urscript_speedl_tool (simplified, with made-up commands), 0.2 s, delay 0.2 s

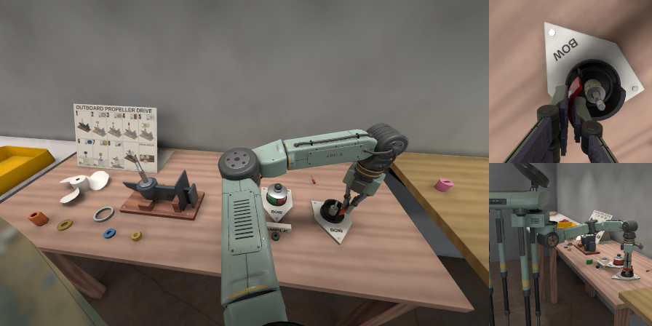R 343 471 377, 0 100 0, -71 0 70, 4. Base. Camera 562, 0 61 79, 100 0 0

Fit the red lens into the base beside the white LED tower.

speedl(in_tool([0.000, 0.000, 0.072, 0.00, 0.00, 0.00]), a=5)
rq_move(255)
set_base([0.000, 0.000, 0.00])
